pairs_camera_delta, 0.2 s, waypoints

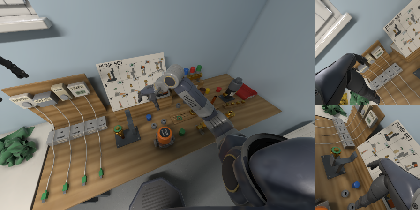R -48 -5 572, -1 66 75, -85 -40 34, 96, tips 15 -12 123, 23 106 124, 6 107 126, -10 40 66, -22 39 59. L -447 -60 318, 0 66 75, 25 73 -64, 96, tips 15 12 123, 23 -106 124, 6 -106 125, -10 -40 66, -22 -39 59. Base. Head -14 49. Camera 693, 0 -65 -76

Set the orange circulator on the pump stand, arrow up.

R: position x=-7 y=+3 z=-4 rotation rx=+0.5 ry=+0.5 rz=-0.5 thumb thumb_x=+0 thumb_y=+0 thumb_z=+0 index index_x=+0 index_y=+0 index_z=+0 middle middle_x=+1 middle_y=+0 middle_z=+0 ring ring_x=+0 ring_y=+0 ring_z=+0 little little_x=+0 little_y=+0 little_z=+0 | L: position x=-8 y=+5 z=-3 rotation rx=+0.3 ry=+0.2 rz=-0.4 thumb thumb_x=+0 thumb_y=+0 thumb_z=+0 index index_x=+0 index_y=+0 index_z=+0 ring ring_x=+0 ring_y=+0 ring_z=+0 little little_x=+1 little_y=+0 little_z=+0 | base forward=+1 left=-27 turn_left=-1.6 | head pan=+0.5 tilt=-0.2
